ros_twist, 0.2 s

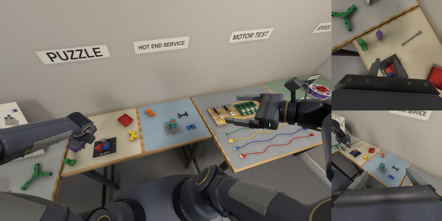R 258 -341 345, 71 47 -52, 61 -78 12, 110. L 419 291 105, 22 33 -92, 83 -56 0, 39. Base. Camera 46 -21 670, 63 -18 -76, -27 -96 0

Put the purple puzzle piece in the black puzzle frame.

right_twist: {linear: {x: 0.000, y: 0.000, z: 0.000}, angular: {x: 0.00, y: 0.00, z: 0.00}}
right_gripper: {position: 0.110}
left_twist: {linear: {x: 0.016, y: 0.178, z: 0.008}, angular: {x: -0.01, y: 0.01, z: -1.25}}
left_gripper: {position: 0.039}
cmd_vel: {linear: {x: 0.000, y: 0.000}, angular: {z: 0.00}}
